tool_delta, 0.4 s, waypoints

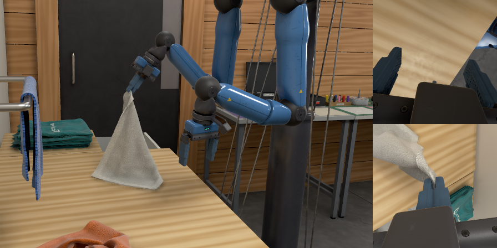R -198 254 1583, -54 82 -16, -78 -57 -27, 5. L 49 403 1244, -9 99 12, 82 0 58, 94. Base. Camera 1384, 1 23 97, 100 -4 0

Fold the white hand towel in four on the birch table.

R522500499500500500495 L500499499501501500499 B500478500
